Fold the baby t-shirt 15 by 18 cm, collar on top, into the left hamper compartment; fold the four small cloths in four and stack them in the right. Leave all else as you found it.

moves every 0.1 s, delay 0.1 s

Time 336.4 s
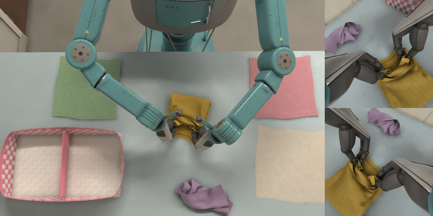C576 R506803310533578553501556417000t514544622i522555625m504555625e435736351 L529803304485578561527444578000t515457622i524445625m504446623e589749351

R500496496t502478502i499517500m500515500 L499495495t500521502i498484501m500484502
R499496496t501482502m500511501 L499496496t500518502i498487501m500488501
R500497497t500493500i500505500 L499497498t500507500i499495500m500494500
R500498498 L500498499
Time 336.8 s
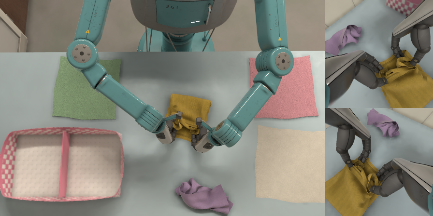C576 R506802309533578554501556417033t515523625i521571625m504570625e436735351 L529802303485578561527444579033t515478625i521429626m504429625e587747350

R500498499 L500498499t500499500
R500498499 L500498499
R500495500498499500500 L500495500499500500500
R500491500496498501500 L500492500497501500500
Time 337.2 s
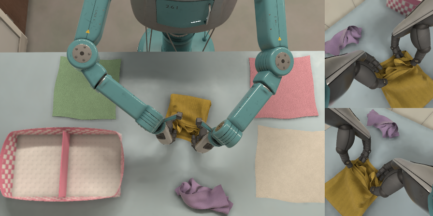C576 R506801308533578553502556417033t515523624i521571625m504571625e436735351 L529801302485578561527444579032t515477624i521430626m504429625e587747350

R500487501494497501500 L501487500494503500500
R499485501493497501500 L501484501493504501500
R499484501493496502500 L501483501492505501500
R500484501493496502500e495485501 L500484501492505501500
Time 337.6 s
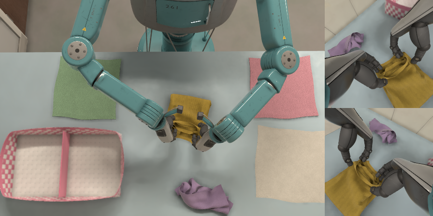C576 R506795308529584546505547412033t515523624i521571625m504571625e433730351 L529794302487584553532453582032t515477625i521430626m504429625e592745351

R500487501494497501500 L500487501494503501500
R500490500495497501500 L500491501496502500500
L500496500498501500500
hold
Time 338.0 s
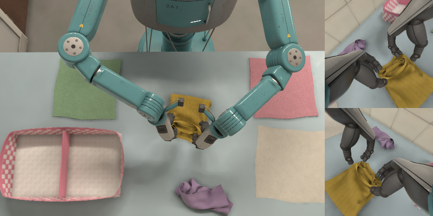C576 R506791308525587541508541409033t515523624i521571625m504571625e431726352 L529791302488587547535459584032t515477625i521430626m504429625e595744351

hold
hold
R500502503499502500500t500494501i500506501m500506500 L501502502499500500500t500505500i500495500m500495500
R500504505497503500500t500493501m500507500 L503505504497500501500t500507500i500493500m500493500
R499507507494504501500t500494500i500505500 L506508506494499501500
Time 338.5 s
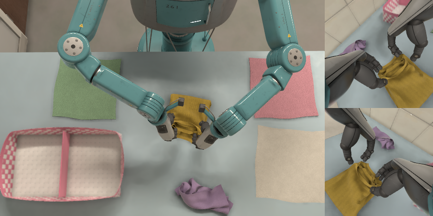C576 R506791309526588540506540409038t515520625i521574625m504574625e430726352 L529791303488588546535460585037t515479625i521427626m504427625e597745352

R498509509493506501500m500502500 L506509506493499501500e520505508
R499510509493506501500 L505510506492499501500
R499511507493505502500 L504511505493499501500
R500511504493504502500 L502512503493500501500
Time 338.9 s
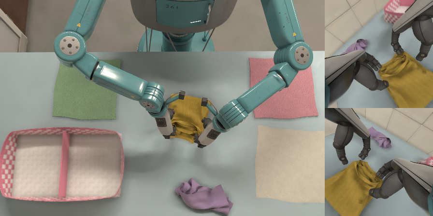C576 R505795312527592529498530405046t515516624i521577625m504577625e428727353 L532795305486592536535470589046t515483624i521423626m504422625e604748356

R500511502493503502500 L500511501493500501500
R500511500493503502500e503503499 L499511500493500501500
R500511499494503502500e504503499 L499511499493500501500
R500510499495502502500e503504499 L499511498495501500500
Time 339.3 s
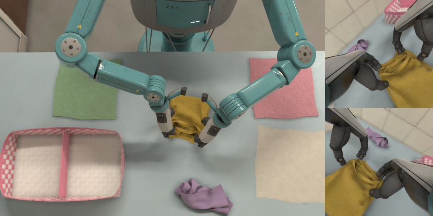C576 R505800312525595518493520402046t515516624i521577625m504577625e429729353 L532800305485595526535480592046t515483625i521423626m504422625e607751358

R499509499497501501500 L498508497497501500500
R498507496 L497507495498500500500
R497505492499500500500 L497505493
R497504489 L497504491
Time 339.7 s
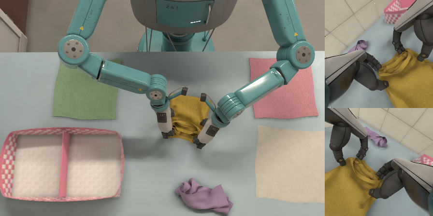C576 R504803311525596514491516402046t515516624i521577625m504577625e429731353 L531804303485596522535484592046t515483625i521423626m504422625e606753358

R497504486 L496503489
R497503487 L497503489
R497503489 L498503491
R498503492 L499503493
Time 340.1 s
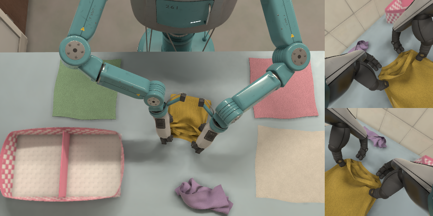C576 R503805305524596513491516402046t515516624i521577625m504577625e430732352 L529805299485596522535484592046t515483625i521423626m504422625e602753357

R499503495 L499503495
R500503497 L499503498
R499502498 L499502499
hold
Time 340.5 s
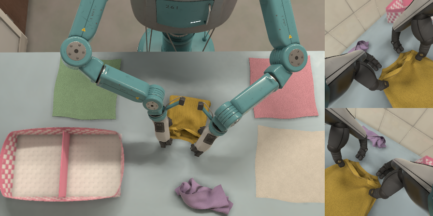C576 R503806303524596513491516402046t515516624i521577625m504577625e431733352 L529806297485596522535484592046t515484625i521423626m504422625e601753356

hold
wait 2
L501501500
hold
R500501500 L500501500
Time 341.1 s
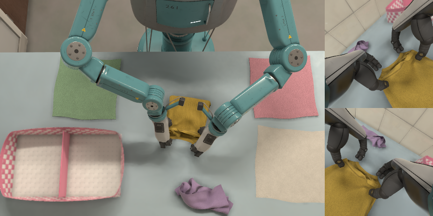C576 R503806303524596513491516402046t515516624i521577625m504577625e430733352 L529806297485596522535485592046t515484625i521423626m504422625e601753356

R501502500 L499502500
R501503500 L499502501
R501503500 L500502501
L500502500
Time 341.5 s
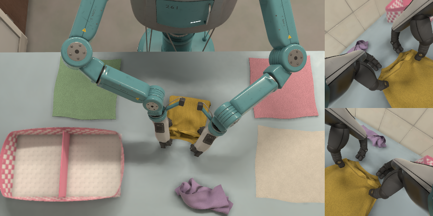C576 R503807303524596513491516402046t515516624i521577625m504577625e431733352 L529807297485596522535484592046t515484625i521423626m504422625e600754356

R501502501 L500502500
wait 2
Rt500501500 Lm500500501
R500502501501500500500t500506500i500495500m500495500 L500501501501500500500t500494500i500505500m500504501
R500503502502500500500 L501502501502500500500
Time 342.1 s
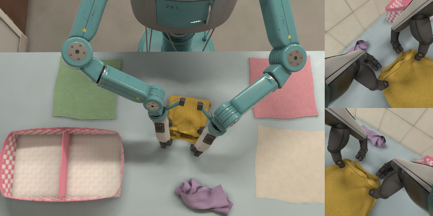C576 R503807303524596513491516402044t515517624i521576625m504576625e431733352 L529807297485596522535484592044t515483625i521424626m504424625e600754356

R501503503504500500500m500495500 L501502502503500499500i500506500m500505500
R501502505505500500500t500504500i500496500m500496500 L502502504505500498500t500495500i500506500m500505500
R500502506506500500500t500504500i500496500m500496501 L502502505506500498500t500496500i500506500m500505500
R500502506506500500500t500504500i500496500 L503502505506500498500t500496500i500506500m500504500
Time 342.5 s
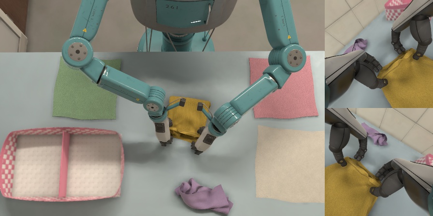C576 R503808305524595519491522403031t515523624i521570625m504569624e431733352 L530808299487595528535479591030t516476625i521432626m504431625e599753356

R501502505505500500500t500504500i500496500m500497501 L502502504505500498500t500495500i500506500m500504501
R501502504504499500500t500504500i500496500m500496501 L501502503504500499500i500506500m500503501
R501502503503500500500t500504500i500496500m500496501 L501502502503500499500t499495500i500506500m500503501
R500502502502500500500t500505500i500496500m500496501 Lt499495500i500506500m500504501
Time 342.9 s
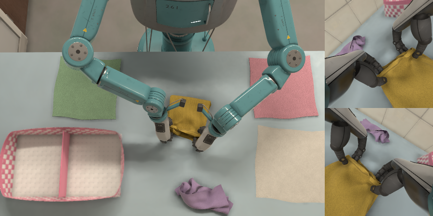C576 R503808307524594524491527404022t516527625i521565625m504563625e432733352 L530808300488594533535473590019t516471625i521439626m505437625e598753355

Rt499505500i500496500m500496500 Lt500495500i500507500m500504501
R500502501t499505500i500495500m500495500 L500502501t500494500i500507500m500504501
Rt500505500i500495500m500495500 Lt500494499i500507499m500505500
R500502500t500506500i500495500m500496500 Lt500493500i500508499m499505500
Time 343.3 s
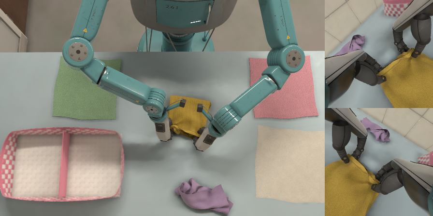C576 R503808307524594525492528404012t515532625i521561625m504557625e432733352 L530808300489594533534473590008t515467625i521445626m505442625e598753355

R500502500t500507499i500495500m500495500 Lt500493499i500508498m499505500
R501502500t500508499i500494500m500495500 L500502500t500493499m500505500
Rt500503499i500493499m500495500 Lt500497499m500506500
R500503500i500492499m500494500 Li500501500m500506500
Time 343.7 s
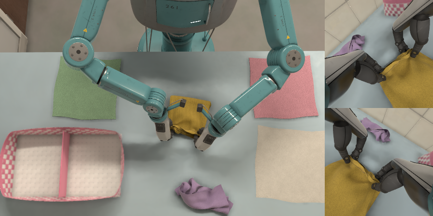C576 R504808307524594525492528404007t515533625i522557626m504554626e432733352 L530808300489594533535472590002t515465626i522449626m504447626e598753355

Ri499492499m500494499 Lm500506499
Ri499493499m500494500 L500502501t501483495i499508497m501504497
Rt500510498i499494498m500497499 Lt502471490i498517493m501507495
Rt501523493i499487495m500494496 Lt504463483i497522489m501510493
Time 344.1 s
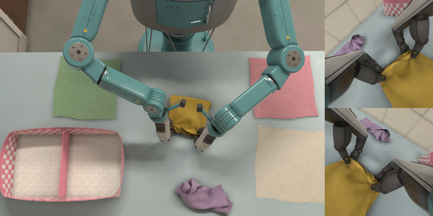C576 R504808307524594525492528404005t516530626i521551626m504549627e432733352 L530808300489594533535472590000t515465625i521450626m504449626e598753355

Rt503535487i498481491m501490494
Rt504538484i497480490m501488493
hold
Ri497479489
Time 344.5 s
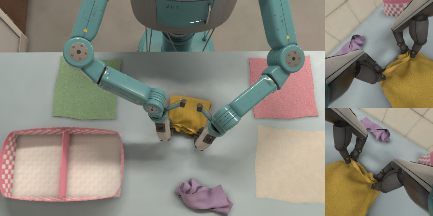C576 R504808307524594525492528404002t516533626i522550626m506550626e432733352 L530808301489594533535472590000t515464625i521450625m503450625e598753355

R500502500
R500499501499500500500 L501499500
R500495502 L501495501499500500500
R500489503498499500500 L501488502498501500500
R500483504497499501500 L501482503497501501500t504466484m501507496
R500479504497499501500 L501479504496501501500
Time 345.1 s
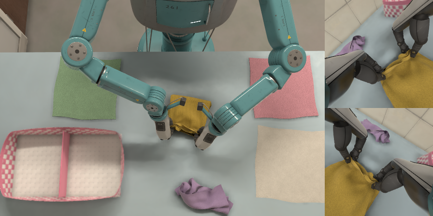C576 R504806308524594524492526404001t516534625i522550626m506550626e431732352 L530806301489594532535473590000t515463625i521450626m504453623e600752355

R500479504497499501500 L502480504496501500500
R500483504497499501500 L501484504m502506497
R500489503 L500488502499500500500i497523489
R501494501 L500493501
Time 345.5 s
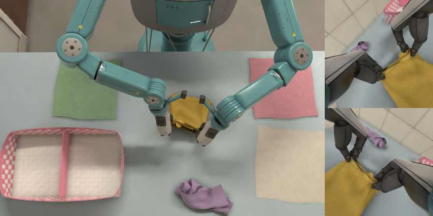C576 R504797310522596519493521403001t516534625i522551626m506550626e429728353 L531797303489595527536478591000t515462625i521449626m503453623e604749356

R500497500500500500500e501495500
Lm501507496
hold
hold
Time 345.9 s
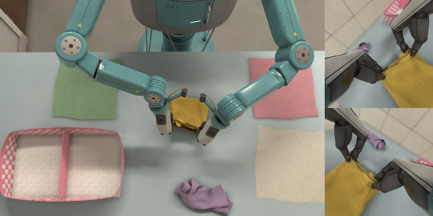C576 R504796310522596519493521402001t516534625i522551626m506550626e429726353 L531796303488596527536479591000t515462625i522450626m505453624e604749356

R500501500
hold
hold
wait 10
R501497502 L501497502499500500500
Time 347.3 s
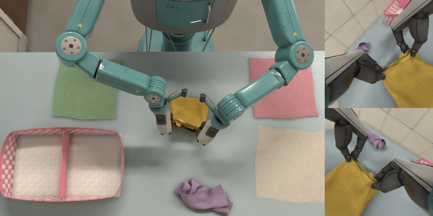C576 R504796310522596519493521402001t516534625i522551626m506550626e429726353 L531796303488596527536479591000t515462625i522450626m505453624e604749356

R501494504499500500500 L501494505
R502489508499499500500 L502489508499500501500
R502485510499499500500 L503486511499501501500
R502482512499499500500 L503483513499501501500
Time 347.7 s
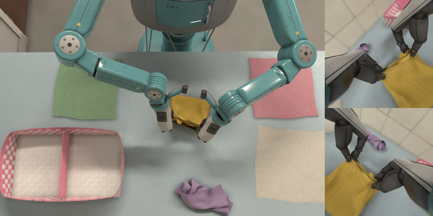C576 R504793312522596518494520402001t516534625i522551626m506550626e428725353 L531793305488596526537480591000t515462625i522450626m505453624e606748356

R502481513499498500500 L503481514499500501500
R502482513499498500500 L502481515498500501500
R502483513498498501500 L502482515498500500500
R501484512498498501500e496487502 L502484514
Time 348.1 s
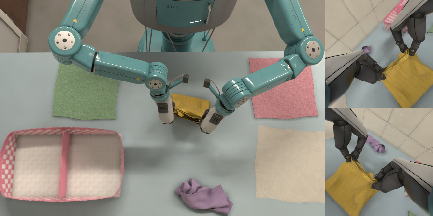C576 R505785318522596517496518402001t516534625i522551626m506550626e426721354 L533785312487596523537483591000t515462625i522450626m505453624e611746358

R501484512499498501500 L502485513499500500500
R501485513499497501500 L501486514498500500500e507491501
R501486513499496501500 L501486515498499499500
R500486512499496501500 L501486515498499499500
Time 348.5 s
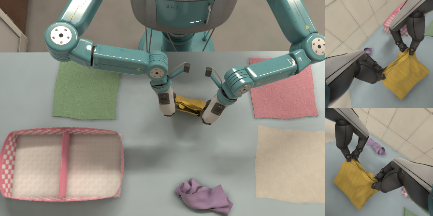C576 R506778324520597515500515401001t516534625i522551626m506550626e424716355 L533778318487597520536486592000t515462625i522450626m505453624e615742359

R500485511498496502500 L500485513498499499500
R501485509498495502500 L501485512499499499500
R500485507499495501500 L500485511499498500500
R499484505499495501500 L499484509498498500500
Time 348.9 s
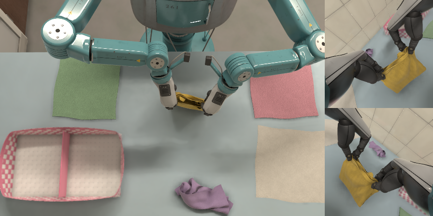C576 R506771327517598514507513401001t516534625i522551626m506550626e423712356 L534771324487598517534488593000t515462625i522450626m505453624e616740359

R498482504498495501500 L499482508498497499500
R498481503498494500500e494487506 L498481508498497499500
R497482503498494500500 L497482507498497500500
R497485502499496501500 L497485506499497500500
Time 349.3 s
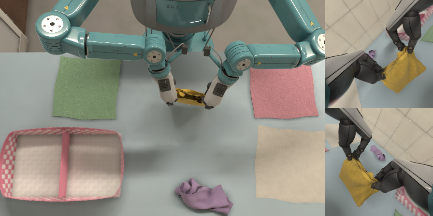C576 R505763329515598512515509402001t517534625i522551626m506550626e421707358 L533763327487598513530491595000t515462625i522450626m505453624e615736358

R498490501499497501500 L498490504499497500500
R499495500 L499495501
L500498500
hold
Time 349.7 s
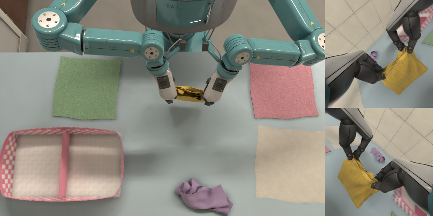C576 R504761329514598511517509402001t517534625i522551626m506550626e420706359 L532761328487598512528492596000t515462625i522450626m505453624e614734357

hold
hold
hold
hold
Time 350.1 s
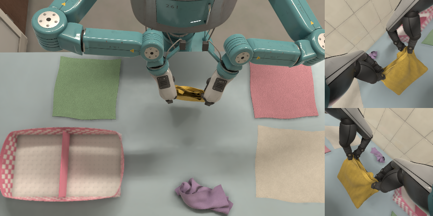C576 R504761329514598511517509402001t517534625i522551626m506550626e420706359 L532761328487598512528492596000t515462625i522450626m505453624e614734357

hold
hold
hold
hold
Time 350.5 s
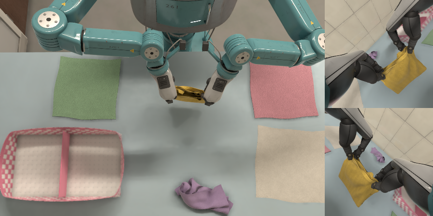C576 R504761329514598511517509402001t517534625i522551626m506550626e420706359 L532761328487598512528492596000t515462625i522450626m505453624e614734357

hold
hold
B500498500
B501491500
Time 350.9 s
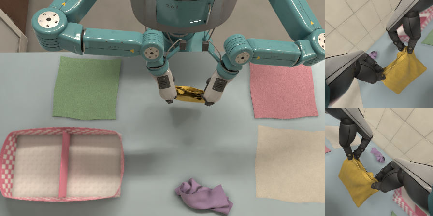C576 R504761329514598511517509402001t517534625i522551626m506550626e420706359 L532761328487598512528492596000t515462625i522450626m505453624e614734357

B502481500
B503470501
B505460501
B506452501
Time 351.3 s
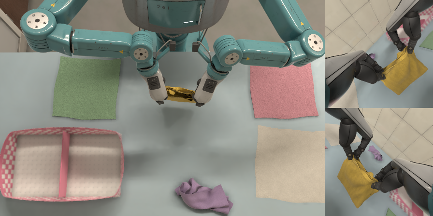C576 R494761328513598511517509402001t517534625i522551626m506550626e413706358 L523761327487598512528492596000t515462625i522450626m505453624e607734357

B506445501
B506440501
B507438501
B507437502
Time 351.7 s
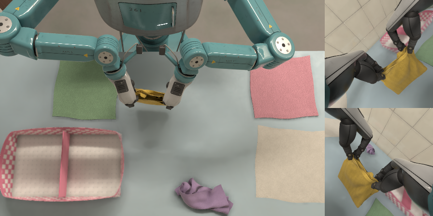C576 R465761325514598511518509402001t517534625i522551626m506550626e382706354 L494761324487598512527492596000t515462625i522450626m505453624e576734354

B507437502
B507439501
B507443501
B506449501
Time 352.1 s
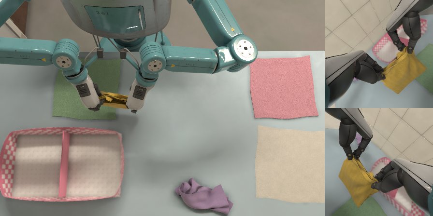C576 R438761322514598511518509402001t517534625i522551626m506550626e354706351 L466761321487598512527492596000t515462625i522450626m505453624e549734351

B505457501
B504466501
B502475501
B501485500
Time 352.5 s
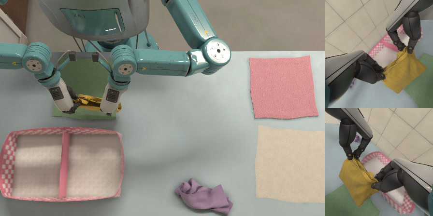C576 R422761320514598511519509402001t517534625i522551626m506550626e338706349 L450761319487598512526492596000t515462625i522450626m505453624e533734350

hold
hold
B500500500
hold
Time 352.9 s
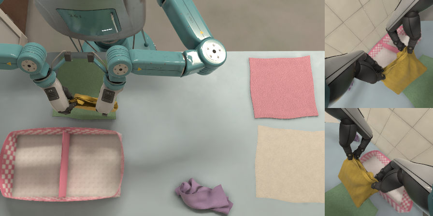C576 R422761320513598511519509402001t517534625i522551626m506550626e337706349 L450761319487598512527492596000t515462625i522450626m505453624e531734350

hold
hold
hold
hold
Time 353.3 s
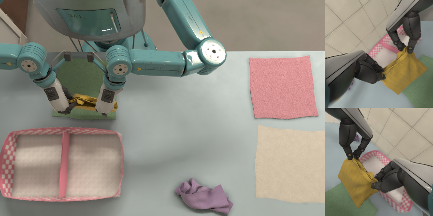C576 R421761320514598511519509402001t517534625i522551626m506550626e337706349 L449761319487598512527492596000t515462625i522450626m505453624e531734350

R499497498499500500500 L499497498499500500500
R500494496498500500500 L500495496498499500500
R500491492496500500500 L500491493497499500500
R499489489495499499500 L499488490495498501500
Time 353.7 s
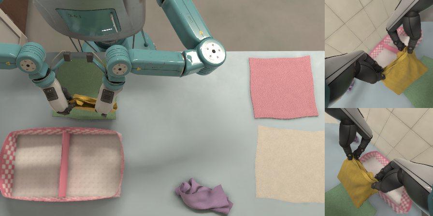C576 R421759319514599509518507402001t517534625i522551626m506550626e337705349 L449759318487599510526494596000t515462625i522450626m505453624e531734350

R499487486494499499500 L499487488494498501500
R499486484493500499500 L499488486494498501500
R499489484493500500500 L499489485493498500500
R498492483494500500500 L499492484493498500500
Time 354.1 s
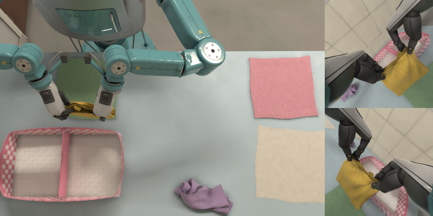C576 R421754313515599500519497402001t517534625i522551626m506550626e336704350 L449754312485599501523502597000t515462625i522450626m505453624e530732349

R498495482494500499500 L499495483494499501500
R499498480493500499500 L499498481494499501500
R499499477493500499500e501502499 L499499478493499501500
R499499475493500499500 L499499476493499501500
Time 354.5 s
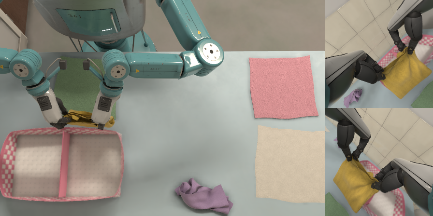C576 R420752303515598490519487403001t517535625i522551626m506550626e336705350 L448752303484598490521513597000t515462625i522450626m505453624e528732348

R498498474493500499500 L499499474493499501500
R498500473493500499500 L499499473493499501500
R498500472493500499500 L499499472493498501500
R499500471493500499500 L499500472493499501500e495500498
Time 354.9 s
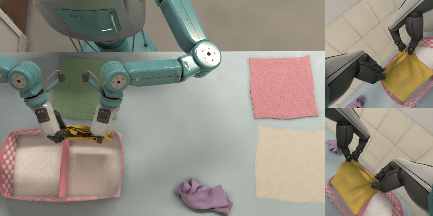C576 R419752292516597481519478404001t517535625i522551626m506550626e337707349 L447751292483597482520521596000t515462625i522450626m505453624e527733347

R499499472493500499500 L499500472493499501500
R500500473493500499500 L500500473493499501500
R500502474493501499500e506505496 L500502474493499501500
R500503473493501499500 L500503474493499501500
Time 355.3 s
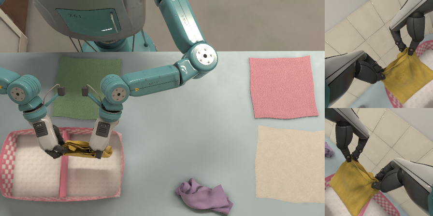C576 R419751280518594472519469407001t517535625i522552626m506550626e339710347 L447751280482594472518531593000t515462625i522450626m505453624e524734346

R500504473493501499500 L501505473493499501500
R500507473493501499500 L501507473493499501500
R500509474493501499500 L500509474493499500500
R500510476494501499500 L500510476493499500500
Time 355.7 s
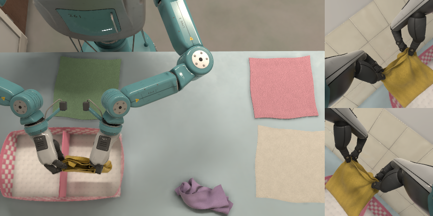C576 R419754268518591463517460410001t517535625i522552626m506550626e342713345 L447754268482591463516540590000t515462625i522450626m505453624e521736345

R500510479495501499500 L500511479494499501500
R500511482495501499500e508510496 L500511482495499501500e495505499
R500513486495500499500 L501513486496499501500
R500515489496500500500 L500514489496500501500
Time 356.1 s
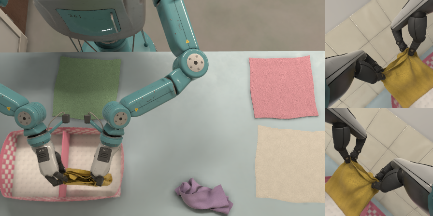C576 R419758259519588456515453413000t517535625i522552626m506550626e346719343 L447758259482588456515547587000t515462625i522450626m505453624e518740345

R500517490497500500500 L500517491496500500500
R500518491497500499500 L501518491497500500500
R500518492497500499500 L500519492497500501500
R499517494497500499500 L500517493
